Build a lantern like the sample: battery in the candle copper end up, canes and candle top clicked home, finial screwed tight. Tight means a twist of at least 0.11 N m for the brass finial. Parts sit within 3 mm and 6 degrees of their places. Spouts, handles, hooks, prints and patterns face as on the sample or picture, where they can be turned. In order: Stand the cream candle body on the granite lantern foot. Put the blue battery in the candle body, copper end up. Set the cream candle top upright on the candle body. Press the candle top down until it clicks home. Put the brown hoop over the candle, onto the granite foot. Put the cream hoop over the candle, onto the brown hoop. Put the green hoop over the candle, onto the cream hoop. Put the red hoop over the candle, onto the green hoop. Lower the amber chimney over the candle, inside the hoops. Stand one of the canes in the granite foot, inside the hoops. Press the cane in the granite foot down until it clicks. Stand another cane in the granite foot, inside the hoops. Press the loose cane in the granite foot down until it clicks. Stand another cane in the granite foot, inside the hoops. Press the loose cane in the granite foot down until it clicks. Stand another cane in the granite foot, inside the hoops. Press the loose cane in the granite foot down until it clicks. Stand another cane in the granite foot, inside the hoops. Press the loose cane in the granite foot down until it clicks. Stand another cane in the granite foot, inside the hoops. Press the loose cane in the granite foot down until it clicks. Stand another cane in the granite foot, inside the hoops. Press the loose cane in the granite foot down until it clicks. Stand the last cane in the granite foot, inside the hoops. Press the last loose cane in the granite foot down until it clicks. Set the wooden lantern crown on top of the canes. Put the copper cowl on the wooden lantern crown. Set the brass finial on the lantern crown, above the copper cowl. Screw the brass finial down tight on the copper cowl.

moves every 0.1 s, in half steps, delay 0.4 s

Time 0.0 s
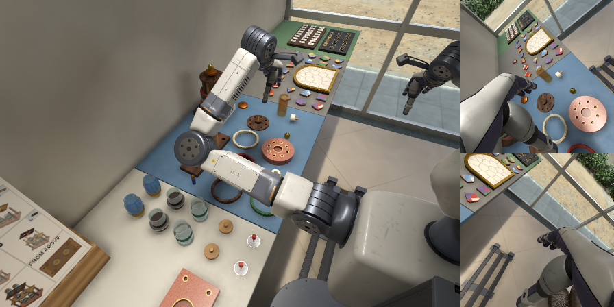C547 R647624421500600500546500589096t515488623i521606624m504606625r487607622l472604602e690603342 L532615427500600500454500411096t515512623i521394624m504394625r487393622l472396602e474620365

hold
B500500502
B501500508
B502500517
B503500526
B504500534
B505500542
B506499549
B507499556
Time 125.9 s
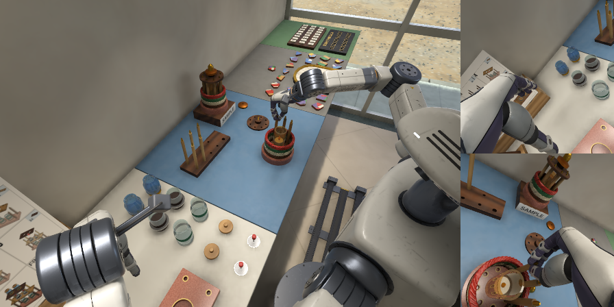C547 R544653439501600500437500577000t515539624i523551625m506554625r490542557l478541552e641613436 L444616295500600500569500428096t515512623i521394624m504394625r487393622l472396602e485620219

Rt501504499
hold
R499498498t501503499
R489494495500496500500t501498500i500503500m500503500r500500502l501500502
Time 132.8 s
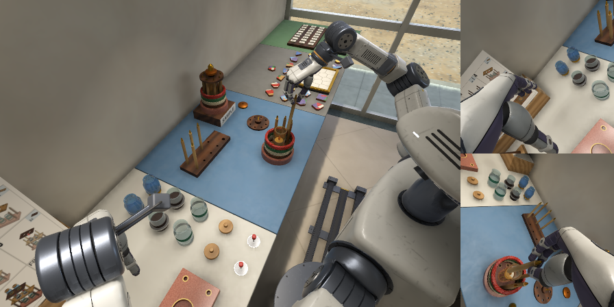C547 R556625425499600501401500484005t515536625i524558625m506554625r490541564l479539558e652617435 L445615295500600500569500428096t515512623i521394624m504394625r487393622l472396602e485620219

hold
hold
hold
R493502505503500493500
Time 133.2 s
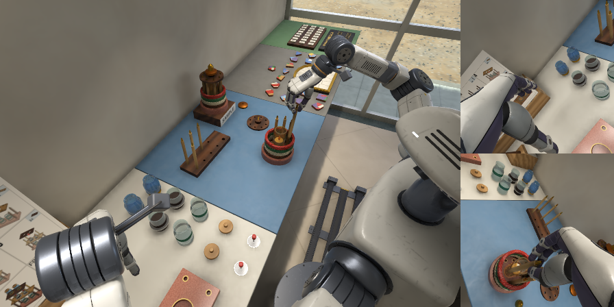C547 R556634425500600500401500483005t515536625i524558625m506554625r490541564l479539558e655619434 L445615295500600500569500428096t515512623i521394624m504394625r487393622l472396602e485620219

R489506505505500489500
R490510503503500490500
R496514501
R501530502
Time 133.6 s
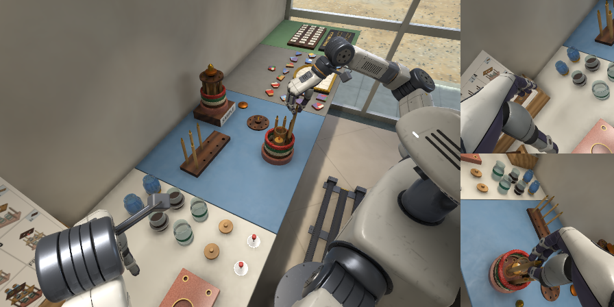C547 R556634426501600501401501484005t515536625i524558625m506554625r490541564l479539558e654619434 L445615295500600500569500428096t515512623i521394624m504394625r487393622l472396602e485620219

R501550502
R500568500
R500570500
R502560499
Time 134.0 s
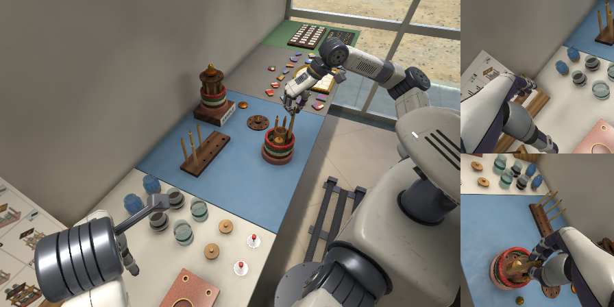C547 R555637426505600502402506484005t515536625i524558625m506554625r490541564l479539558e651619435 L445616295500600500569500428096t515512623i521394624m504394625r487393622l472396602e485620219

R503544498
R503526498
R502516499
R500510500
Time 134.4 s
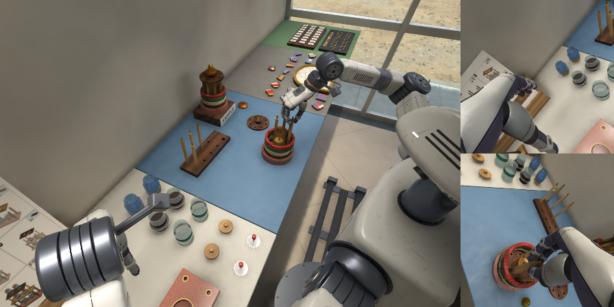C547 R555651426506600502402506484005t515536625i524558625m506554625r490541564l479539558e654624435 L445616295500600500569500428096t515512623i521394624m504394625r487393622l472396602e485620219

R500510500
R500510500501500502500
R502508499
R503506498501500502500
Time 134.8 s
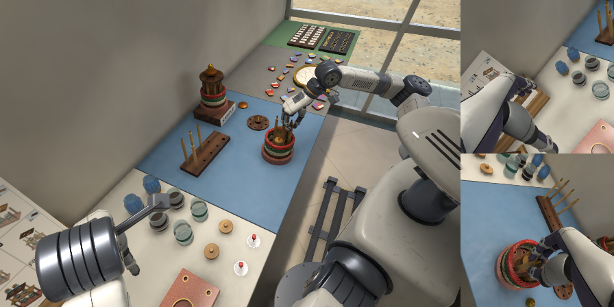C547 R556655426505600502402506484005t515536625i524558625m506554625r490541564l479539558e656625434 L445615295500600500569500428096t515512623i521394624m504394625r487393622l472396602e485620219

R503502500
hold
hold
hold
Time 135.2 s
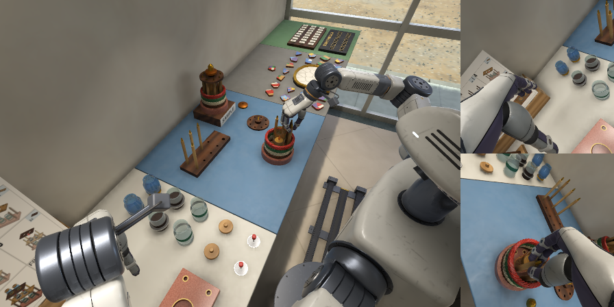C547 R556657426505600503401505484005t515536625i524558625m506554625r490541564l479539558e657626434 L445615295500600500569500428096t515512623i521394624m504394625r487393622l472396602e485620219

R500502500t500501500i500499500
Rt500499500i500499500m500499500
R500494500496500505500t500498500i500502500m500502500
R502482499494500509500t500496500i500505500m500505500
R503478500t500496500e514492495
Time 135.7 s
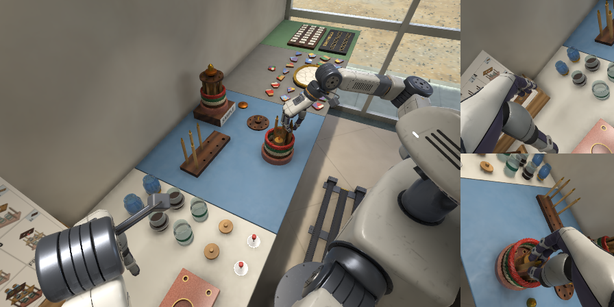C547 R556657426504600503401505484005t515536625i524558625m506554626r490541564l479539558e657626434 L445615295500600500569500428096t515512623i521394624m504394625r487393622l472396602e485620219

R502482499i500502500m500506500r500500501
R499488498498500501500t500499500i500499500l500500501
Rt500500499m500502500r500500502l500500502
Rt500501499i499499500
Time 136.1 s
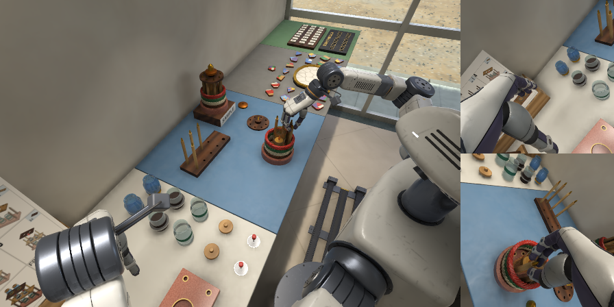C547 R556654426500600500401500484012t515533625i524562625m506558625r490541564l479539558e659626433 L445615295500600500569500428096t515512623i521394624m504394625r487393622l472396602e485620219

R501500502
hold
hold
hold
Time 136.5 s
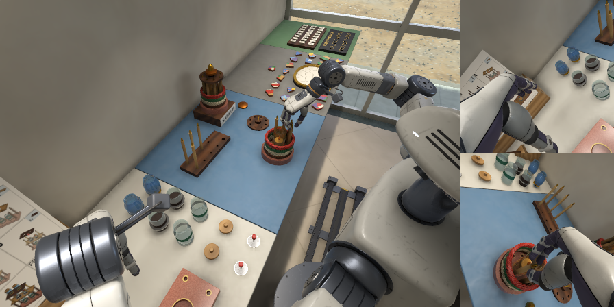C547 R556653425500600500401500483014t515532624i524561625m506561625r490541565l478539559e659625433 L445616295500600500569500428096t515512623i521394624m504394625r487393622l472396602e485620219

Rt500504500i500495500m500495500
hold
Rt500504500i500495500m500494500
Rt500504500i500495500m500494500
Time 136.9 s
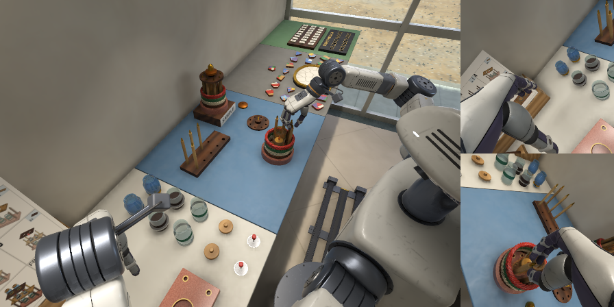C547 R556653426500600500401500484014t515533624i523561625m506561625r490541566l478539560e659625433 L445616295500600500569500428096t515512623i521394624m504394625r487393622l472396602e485620219

Ri500495500m500494500
Rt500501500i500497500m500498500
Rt501504499i499498499m500499499l501500499
Rt501507498i499497498m500499498r500500497l501500497
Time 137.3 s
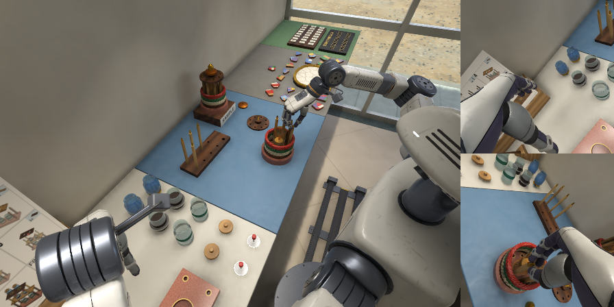C547 R556653426500600500401500484003t515537624i524556626m506555626r490541566l478539560e659625433 L445615295500600500569500428096t515512623i521394624m504394625r487393622l472396602e485620219

R500502500
R502506499t501507498i499494498m500497499r500500497
R500510497r500500497l500500498
R502516499l500500498
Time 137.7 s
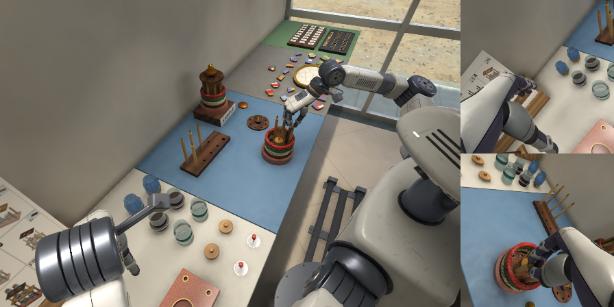C547 R556653426500600500401500484000t515538624i524555626m506551625r490541565l479539558e659625433 L445615295500600500569500428096t515512623i521394624m504394625r487393622l472396602e485620219

R500520500t503506498r500500497l500501498
R501524502r500500497l501501498
R501526502
Rt502506498i499496499r500501498l500501498
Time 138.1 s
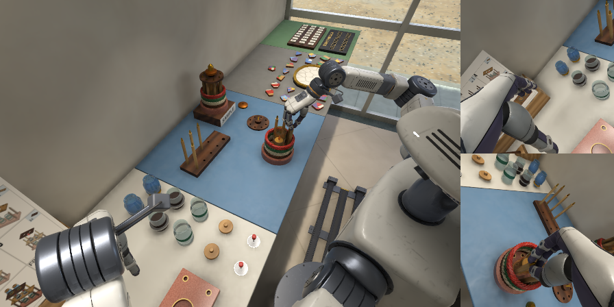C547 R556654425499600500401499483000t514539624i524553625m506550624r490540561l479539555e659625433 L445615295500600500569500428096t515512623i521394624m504394625r487393622l472396602e485620219

R502522499
R503508500
R503492500
R502472499
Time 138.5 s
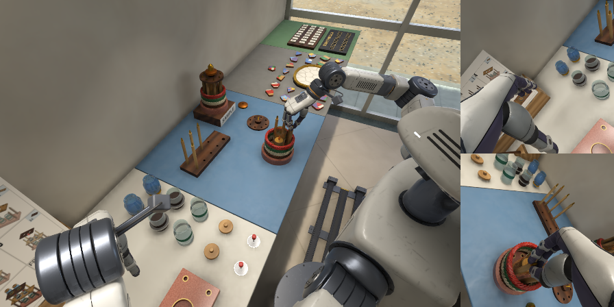C547 R556654425498600500401498484000t513539624i524553625m506549624r490541558l479540553e659626433 L445615295500600500569500428096t515512623i521394624m504394625r487393622l472396602e485620219

R502458499r499501499
R500466500
R499486498t501502500i500499499r500501500
Rt501503500
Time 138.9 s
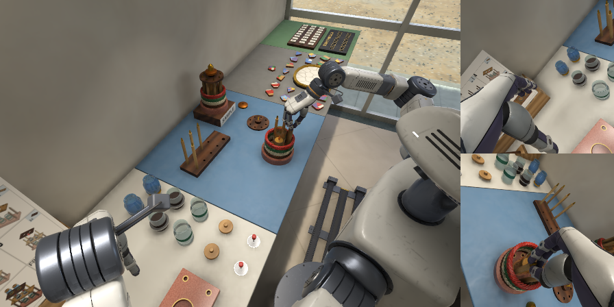C547 R556652425500600500401500483000t514539623i524553626m506549624r490541558l479541552e659625433 L445616295500600500569500428096t515512623i521394624m504394625r487393622l472396602e485620219

hold
hold
R493498500t500501499i499500500m500501500r500500501l500500501
R480492502t500493500i501507501m500509501r500499504l501498502
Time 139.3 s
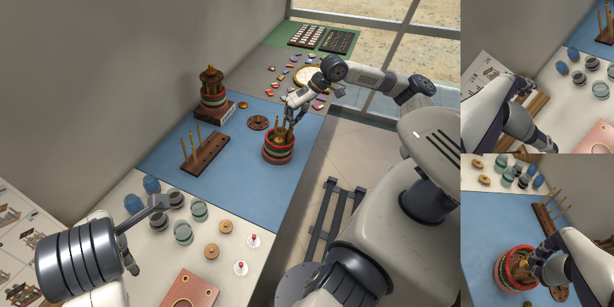C547 R556648425500600500401500484000t515542623i523551625m506550624r490542557l478541552e658624434 L445615295500600500569500428096t515512623i521394624m504394625r487393622l472396602e485620219

R455488505500504500500t500485501i501514501m500516501l501498505
R427488508500508500500t500484501i500516500m500517500r500498507l500499504e431482517
R404490510502510499500m500511500l500500503
R394492510502510499500r500499503l500500502
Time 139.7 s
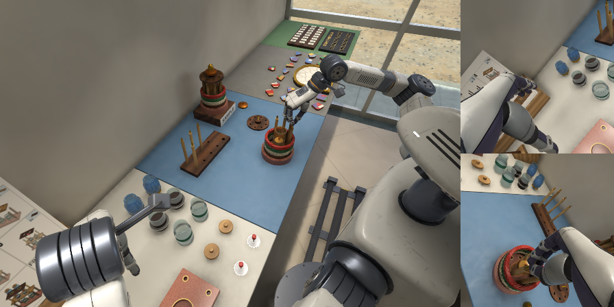C547 R555647425500600500401500484000t515541623i523553625m506552625r490542559l479540553e656624434 L445615295500600500569500428096t515512623i521394624m504394625r487393622l472396602e485620219

R388496509500510500500r500500501l500500502
R387498510501510502500
R389498510501510502500l500500501
R389498510501510502500e401482489
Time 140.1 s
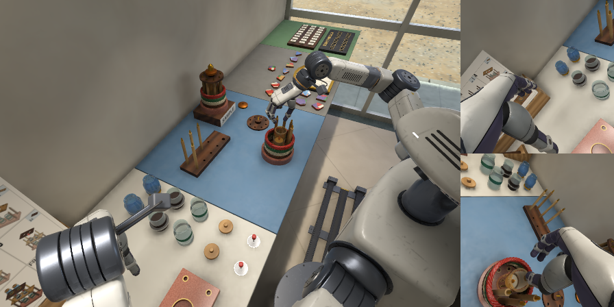C547 R538645427501600500401501489028t515526624i523569625m506569625r490540565l479539558e639620438 L445615295500600500569500428096t515512623i521394624m504394625r487393622l472396602e485620219

R389500510501512502500
R387502510501512502500
R387504510500510500500
R388506512500510500500
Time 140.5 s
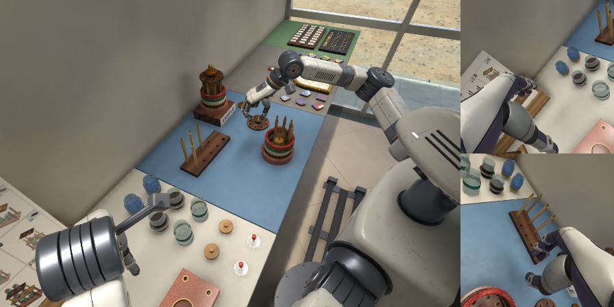C547 R515645429500600500400500496029t515525624i523569625m506569625r490540566l478539559e618618437 L445615295500600500569500428096t515512623i521394624m504394625r487393622l472396602e485620219

R389506510501510502500
R389508510501512502500
R394510510501510502500
R402512511501510502500
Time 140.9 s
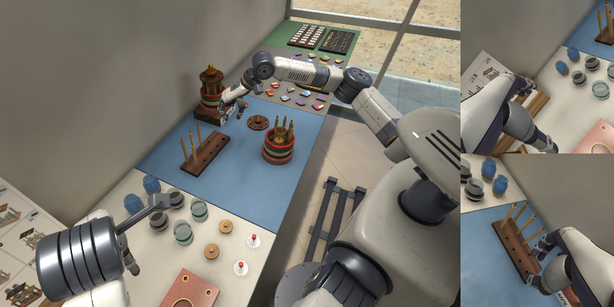C547 R493645431501600499400501503029t515525624i523569625m506569625r490540566l478539559e596616431 L445615295500600500569500428096t515512623i521394624m504394625r487393622l472396602e485620219

R418514509501508502500
R441514508501506502500
R468512503
R488506504
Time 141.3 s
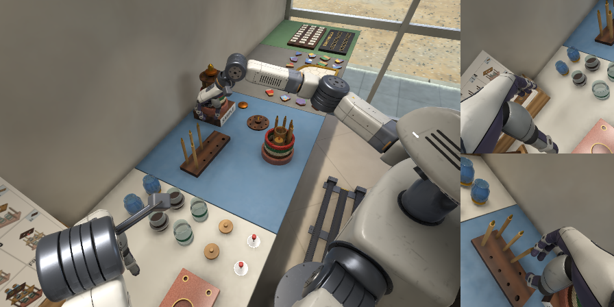C547 R472647433501600499401501510029t515525624i523569625m506569625r490540566l478539559e574616417 L445616295500600500569500428096t515512623i521394624m504394625r487393622l472396602e485620219

hold
hold
hold
R498516501t500504500i500497500m500496500
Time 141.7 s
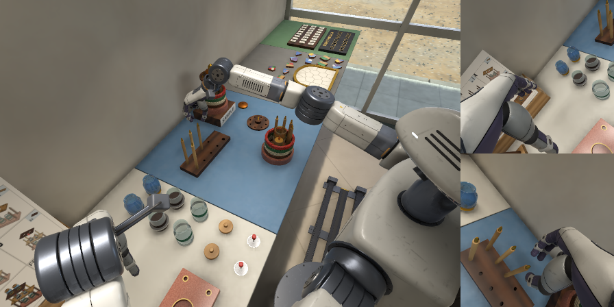C547 R464649433500600499401500513029t515525624i523569625m506569625r490540566l478539559e563616406 L445616295500600500569500428096t515512623i521394624m504394625r487393622l472396602e485620219

R498532501i500496500m500495500
R501544502m500495500
R501546502t500503500i500496500m500495500
R500540500t499503500i500496500m500495500
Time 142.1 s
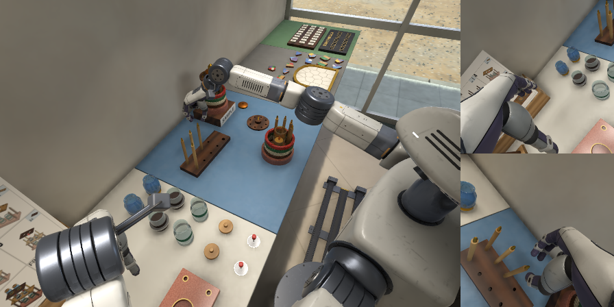C547 R463650433500600500401500513028t515526624i523568625m506568625r490540566l478539559e564617406 L445615295500600500569500428096t515512623i521394624m504394625r487393622l472396602e485620219

R500528500t499503500i500496500m500495500e503508508
R500512500t500503500i500496500m500495500
R500502500t500503500i500496500m500495500
Rt500504500i500496500m500495500
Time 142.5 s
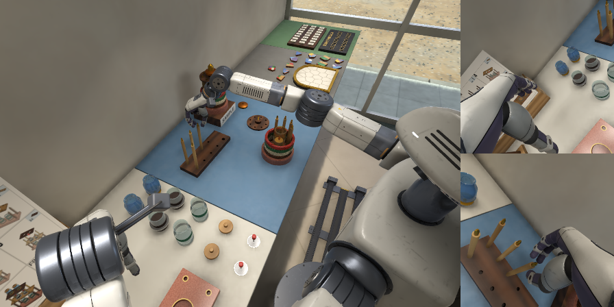C547 R464658434500600500401500513017t515530624i523563625m506561625r490540566l478539559e565622409 L445615295500600500569500428096t515512623i521394624m504394625r487393622l472396602e485620219

Ri500496500m500495500
Rt500504500i500496500m500495500
Rt500499500i500499500m500499500
Rt500505498i500499499m500499498
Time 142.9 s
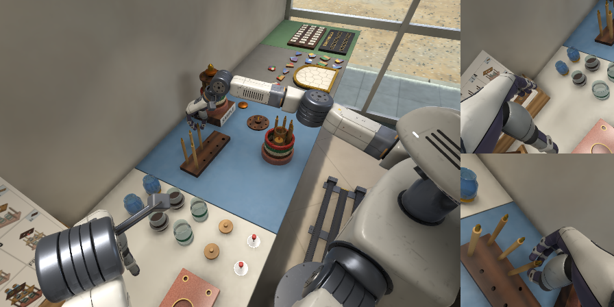C547 R464660434500600500401500513007t515534624i524558625m506555625r490540566l478539559e566621410 L445615295500600500569500428096t515512623i521394624m504394625r487393622l472396602e485620219

R500502500t501508498i499498499m500498498r500500497l501500497
Rt501508498
Ri499496499r500500497
R500498500t500504499i499496499r500500497l500500498
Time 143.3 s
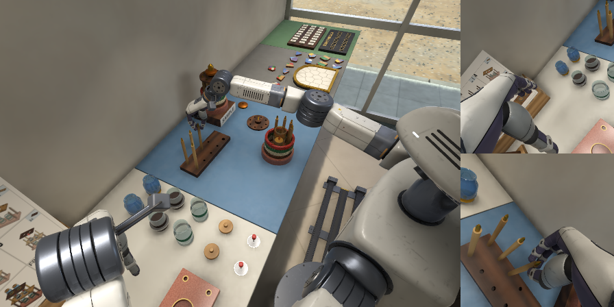C547 R464660434500600500401500513006t515534624i524557625m506553625r490540566l478539559e566621410 L445615295500600500569500428096t515512623i521394624m504394625r487393622l472396602e485620219

R500486500t500503499i500497499l500501498
R503468500t500502499m500499500r500501498
R519440499i500498499
R540422501r499501500l500500501
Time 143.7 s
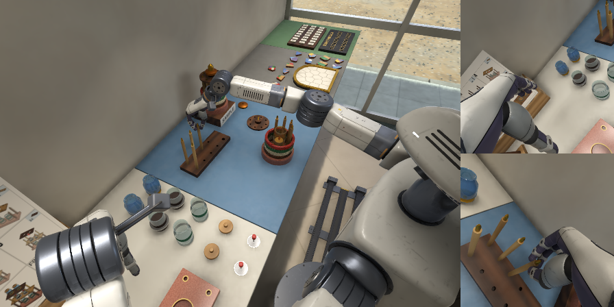C547 R464660434500600500401500513004t515536624i524557626m507553625r491540562l479539556e566621410 L445615295500600500569500428096t515512623i521394624m504394625r487393622l472396602e485620219

R568420503t500502500r499500501
R591432504e597464573
R606446503m499500500r500500502l500500501
R610456502
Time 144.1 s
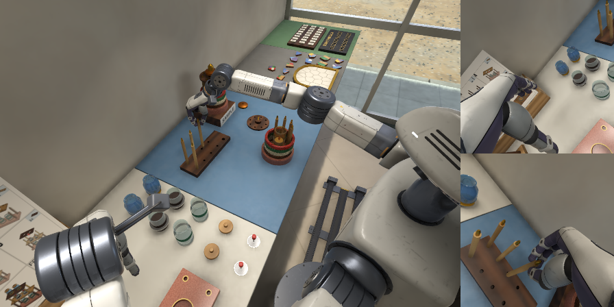C547 R467650433500600500401500513004t515535624i524557625m507553625r490541560l479540555e569617413 L444616295500600500569500428096t515512623i521394624m504394625r487393622l472396602e485620219

R612462501t501502499l501500501
R614466502i499499500
R614472502499500498500r500500501
R617478502m501500500l500500501e609494528
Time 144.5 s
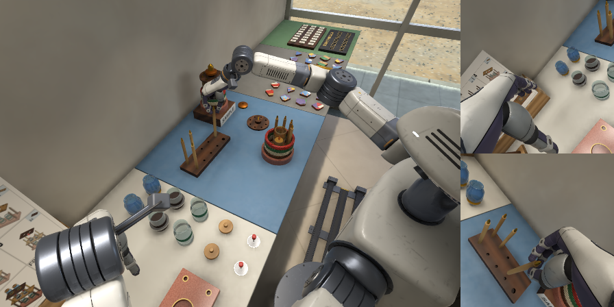C547 R486638434499600500401499513005t515535624i524557625m506553625r490541562l478540556e590611427 L445615295500600500569500428096t515512623i521394624m504394625r487393622l472396602e485620219

R617482502t500501500e608496521
R617488502e609504515
R612498501e603514510
R604508502e601518504
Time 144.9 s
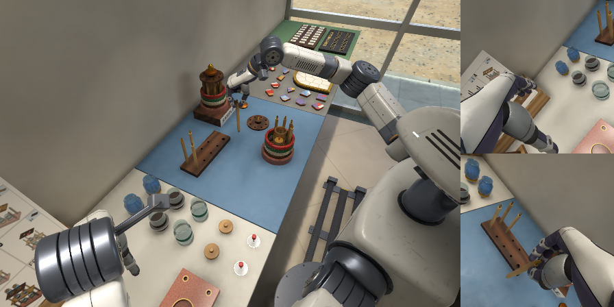C547 R509632435499600500401499513005t515535624i523558626m506553625r490541563l479540557e611610435 L445616295500600500569500428096t515512623i521394624m504394625r487393622l472396602e485620219

R576518502
R543522501
R514518500
hold
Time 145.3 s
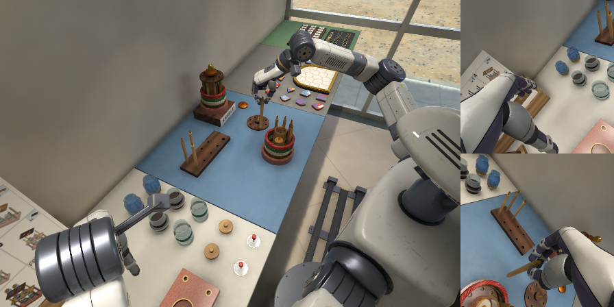C547 R532631435499600500401499513006t515535624i523558626m507553625r490541564l479540557e633612437 L445616295500600500569500428096t515512623i521394624m504394625r487393622l472396602e485620219

hold
hold
R506506498498500504500
R509516499499500508500
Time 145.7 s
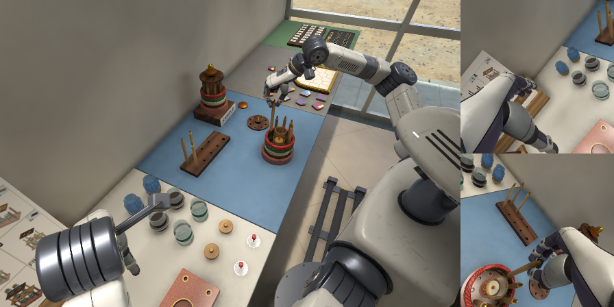C547 R537634435500600500401500513006t515535624i523558626m507553625r490541564l479540557e639614437 L445616295500600500569500428096t515512623i521394624m504394625r487393622l472396602e485620219

R509536499
R504552499
R502568499
R498572501
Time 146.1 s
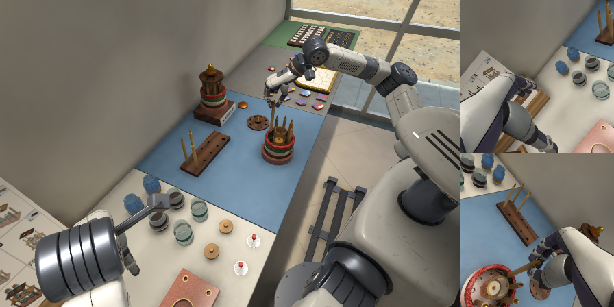C547 R538636435498600499401498513006t515535624i523558626m507553625r490541564l479540557e641616437 L444616295500600500569500428096t515512623i521394624m504394625r487393622l472396602e485620219

R498560501
R497542502
R498526501
R497516500
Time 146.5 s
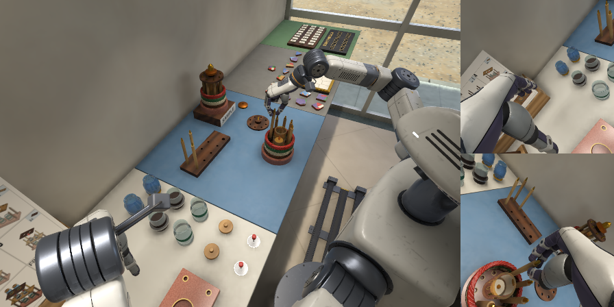C547 R538649435496600499401497513006t515535624i523558626m507553625r490541564l479540557e644621437 L445616295500600500569500428096t515512623i521394624m504394625r487393622l472396602e485620219

R500510500
R500510500
R498510501e504496499
R497510502499500498500
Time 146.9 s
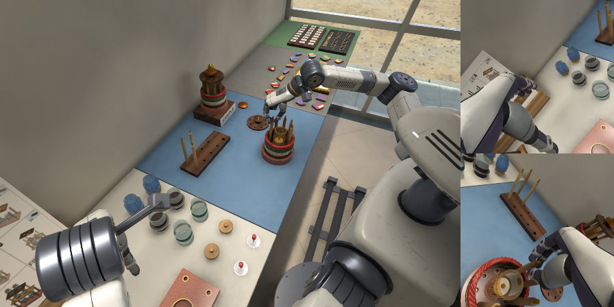C547 R538654435496600499401496513006t515535624i523558626m507553625r490541564l479540557e645624437 L445615295500600500569500428096t515512623i521394624m504394625r487393622l472396602e485620219

hold
hold
hold
hold
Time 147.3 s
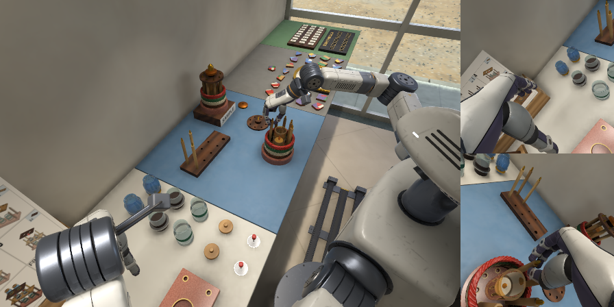C547 R538656435496600499401497513006t515535624i523558626m507553625r490541564l479540557e645623437 L445615295500600500569500428096t515512623i521394624m504394625r487393622l472396602e485620219

R500502500t500501500i500499500
Rt500501500i500499500
R499494498502500496500t500498500i500502500m500502500
R500484497503500493500t500496500i500504500m500504500
R499478496m500504500
R500480497t500499500m500507500r500500501l500500501
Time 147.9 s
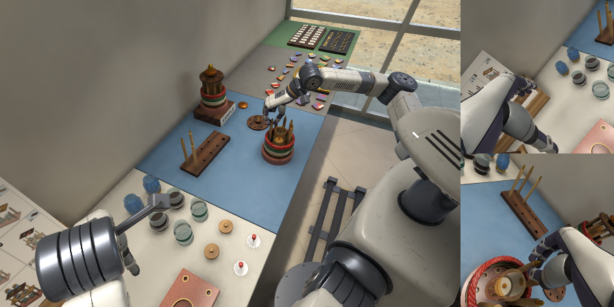C547 R538657435497600499401497513006t515535624i524558626m507553625r490541564l479540557e644623437 L445615295500600500569500428096t515512623i521394624m504394625r487393622l472396602e485620219

Rt500501500
Rr500500502
Rl500500501
hold
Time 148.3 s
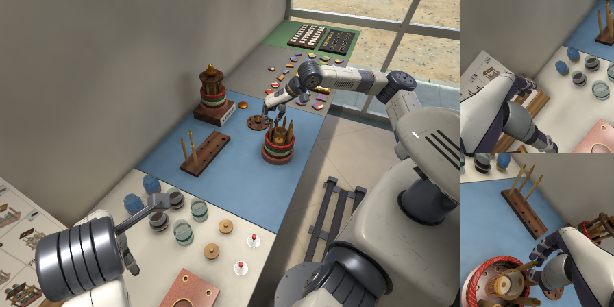C547 R538654435500600500401500513013t515531624i524561626m507557625r490541564l479540557e642622437 L445616295500600500569500428096t515512623i521394624m504394625r487393622l472396602e485620219

hold
Rl501499501
hold
Rt500503500i500496500m500498500
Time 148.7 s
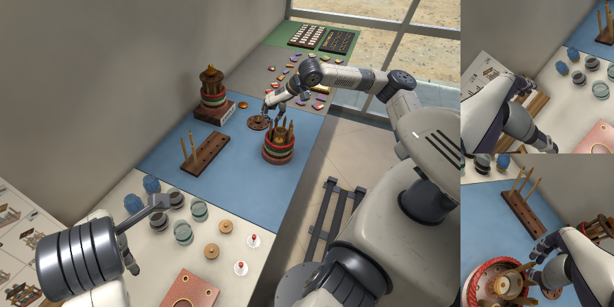C547 R538653435500600500401500513014t515532624i524562626m507561625r490541566l478540559e642621437 L445615295500600500569500428096t515512623i521394624m504394625r487393622l472396602e485620219

Rt500505500i500494500m500495500
Rt500505500i500493499
Rt500505500i500493499m500495500
Rt500505500i500494500m500495500
